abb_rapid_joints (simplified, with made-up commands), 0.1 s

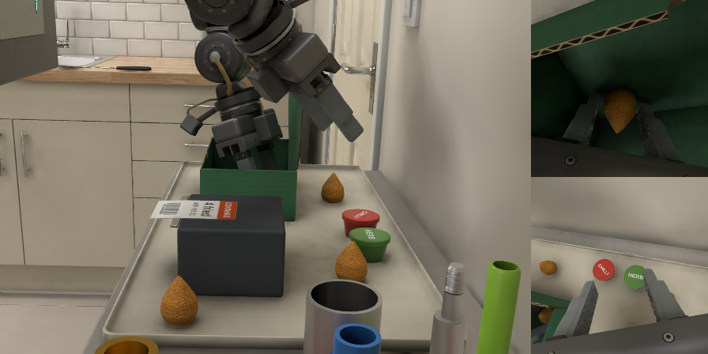R joints 101 50 -100 123 -56 -25 -47, 576 -226 1018, 61 28 -74, 41 -91 -1, 53. L joints 98 -5 -116 99 -56 -17 162, 504 -61 878, 32 -19 -93, 50 86 0, 44. Torso joints 727. Base. Camera 485 -919 1147, 2 96 -27, 100 -1 3
T_ROB_R: MoveAbsJ [101.0,49.9,-99.6,123.1,-55.7,-25.4,-46.7], v10, fine, tool0;
T_ROB_R: g_MoveTo 53.0;
T_ROB_L: MoveAbsJ [98.2,-5.1,-115.7,98.9,-56.0,-16.9,162.3], v10, fine, tool0;
T_ROB_L: g_MoveTo 44.1;
Set_torso [727.0];
Set_base [0.0,0.0,0.0];

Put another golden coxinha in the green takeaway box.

T_ROB_R: MoveAbsJ [101.7,49.7,-99.7,121.7,-56.4,-22.1,-51.4], v60, fine, tool0;
T_ROB_L: MoveAbsJ [99.8,-5.2,-114.8,100.5,-57.4,-16.2,163.4], v80, fine, tool0;
Set_base [-0.1,0.0,0.0];
